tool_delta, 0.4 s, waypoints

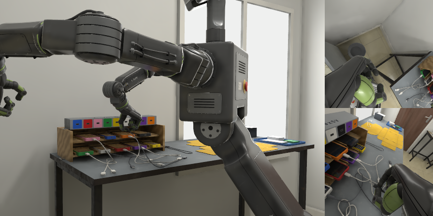R -144 167 1339, -16 96 25, 84 0 55, 0, tips 20 37 106, 19 54 107, 6 45 63, -10 43 55, -22 42 51. L -403 36 873, 42 42 80, 64 -77 7, 12, tips 17 -28 106, 17 -66 107, 6 -43 74, -10 -40 66, -22 -39 60. Base. Camera 303, 0 5 100, 100 -1 0

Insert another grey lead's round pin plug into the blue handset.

R573511564499494501500t502518490i504482486m500500500r500499501l500500500 L499499499500500500499t500500500i500500500m500500500r500500500l501500499 B500501500
